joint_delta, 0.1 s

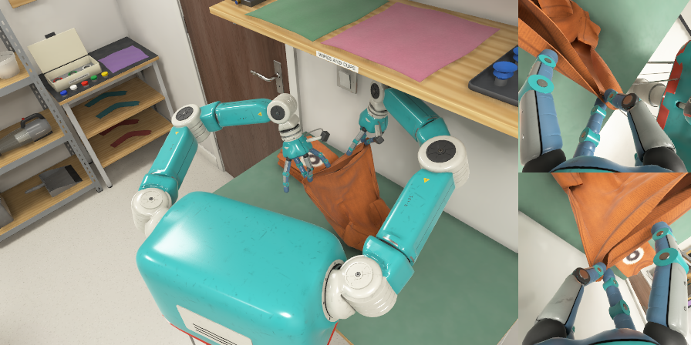R joints 106 41 -86 66 117 -76 -26, 582 -107 1062, 10 27 -96, 33 90 29, 0, tips 0 -7 126, 75 0 122, 0 5 127, -76 0 122. L joints 92 38 -61 99 -67 82 -37, 381 -1 1055, -21 -38 -90, -43 -80 43, 0, tips 0 9 126, 75 0 121, 0 -4 127, -75 0 122. Torso joints 412. Base. Camera -388 -381 1895, 60 42 -68, 46 -88 -14

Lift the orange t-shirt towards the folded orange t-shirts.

R492483487497505558532500t500526481i500500500m500462472r500500500 L469526501505498501458500t500474482i500500500m500536473r500500499 B500500500
